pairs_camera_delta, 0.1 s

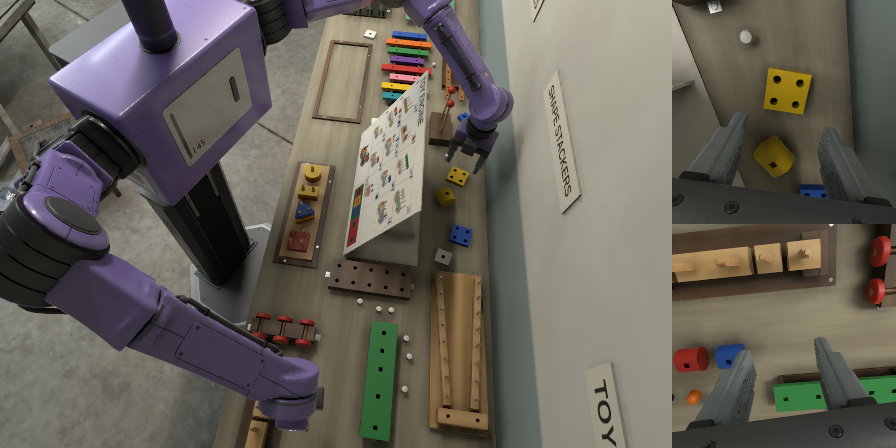R -66 326 732, -1 50 87, 6 -87 50, 56. L 345 -167 1086, -2 49 87, 86 46 -24, 66. Base. Camera 950, 1 -50 -87

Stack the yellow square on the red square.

R: position x=+0 y=+0 z=+0 | L: position x=+7 y=+9 z=+42 rotation rx=+0.0 ry=+0.2 rz=-0.7 | base forward=+0 left=+0 turn_left=+0.0
